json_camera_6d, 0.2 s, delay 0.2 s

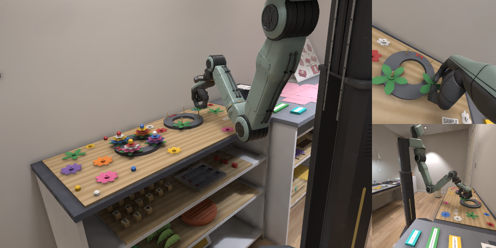R 70 -78 1375, 6 93 36, -47 -29 83, 1, tips 22 42 129, 24 71 131, 8 53 77, -13 51 69. Base. Camera 514, -6 -93 -37
{"arm": {"position": [0.070, -0.078, 1.375], "rotation": [-0.883, 0.223, -0.414, -0.466, -0.294, 0.835], "gripper": 0.001, "thumb": [0.022, 0.042, 0.129], "index": [0.024, 0.071, 0.131], "middle": [0.008, 0.053, 0.077], "ring": [-0.013, 0.051, 0.069]}, "base": [0.000, 0.000, 0.000]}

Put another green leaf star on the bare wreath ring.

{"arm": {"position": [0.063, -0.076, 1.375], "rotation": [-0.884, 0.222, -0.412, -0.463, -0.297, 0.835], "gripper": 0.000, "thumb": [0.022, 0.045, 0.128], "index": [0.024, 0.069, 0.130], "middle": [0.008, 0.053, 0.079], "ring": [-0.013, 0.050, 0.069]}, "base": [0.000, 0.000, 0.000]}
